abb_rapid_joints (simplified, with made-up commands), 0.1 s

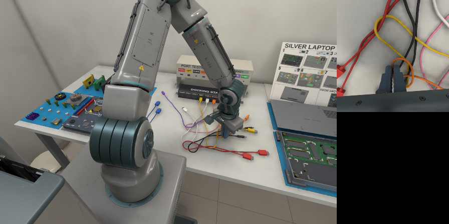R joints -5 45 -51 131 79 33 -67, 373 -250 23, 10 -9 -99, 66 75 0, 3. Torso joints 594. Base. Camera -144 -176 550, 73 24 -64, 29 -96 -3
MoveAbsJ [-4.6,44.9,-50.7,131.5,79.3,32.5,-67.0], v10, fine, tool0;
g_MoveTo 3.0;
Set_torso [593.8];
Set_base [0.0,0.0,0.0];

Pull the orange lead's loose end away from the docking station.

g_MoveTo 13.9;
